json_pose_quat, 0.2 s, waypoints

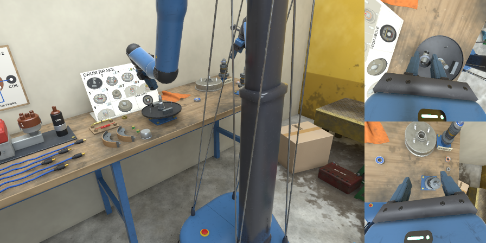R 398 -443 275, 55 -16 -82, 16 -94 29, 75. L 527 89 179, 7 -40 -91, -99 -14 -1, 31. Base. Camera -630 731 569, 74 -52 -43, -61 -79 -8
{"right": {"position": [0.398, -0.443, 0.275], "rotation": [0.118, 0.946, 0.118, 0.278], "gripper": 0.075}, "left": {"position": [0.527, 0.089, 0.179], "rotation": [0.130, 0.739, -0.641, 0.161], "gripper": 0.031}, "base": [0.000, 0.000, 0.000]}

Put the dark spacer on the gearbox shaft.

{"left": {"position": [0.514, 0.037, 0.187], "rotation": [0.140, 0.722, -0.659, 0.158], "gripper": 0.000}}
